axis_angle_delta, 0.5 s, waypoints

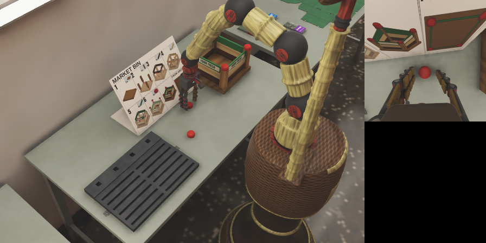R 576 -111 851, 0 0 -100, -25 -97 0, 63. Base. Camera -118 1140 2306, 34 -57 -75, -86 -50 0

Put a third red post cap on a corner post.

position: 0.0 0.0 -0.6; rotation: -0.39 -0.92 -0.06 0.1; gripper: 2.4
